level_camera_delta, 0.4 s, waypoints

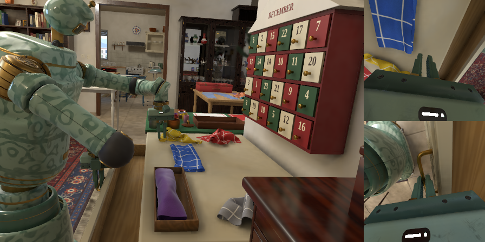R -280 454 891, 4 100 1, 99 -4 12, 8. L -70 312 1104, 7 100 0, -99 7 -10, 12. Base. Camera 1118, 1 21 98, 100 -6 0

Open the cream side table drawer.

R472502496498500512492 L501500499500499500500 B500500500
